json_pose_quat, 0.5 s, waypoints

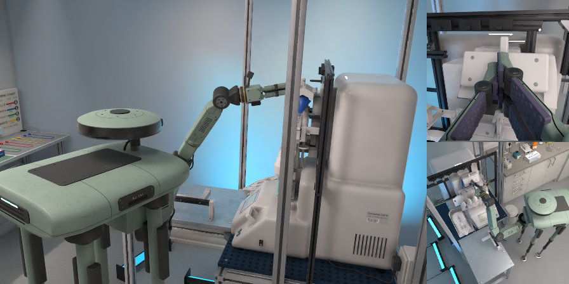R 696 -245 589, 50 -85 17, -86 -51 0, 0. Base. Camera -597 -852 785, 78 56 -28, 59 -81 2
{"arm": {"position": [0.696, -0.245, 0.589], "rotation": [0.380, 0.560, -0.317, 0.665], "gripper": 0.000}, "base": [0.000, 0.000, 0.000]}

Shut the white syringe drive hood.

{"arm": {"position": [0.655, -0.162, 0.590], "rotation": [0.378, 0.561, -0.316, 0.666], "gripper": 0.059}}
